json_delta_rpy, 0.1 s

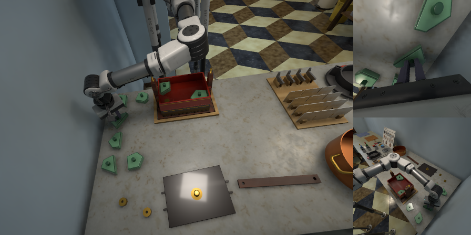R 635 -353 39, -11 -8 -99, 56 -83 1, 14. Base. Camera 1078 -57 623, -56 -2 -83, 9 99 -9

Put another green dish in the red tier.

{"arm": {"position": {"x": 0.1, "y": 0.5, "z": 14.0}, "grip": 0.00}}
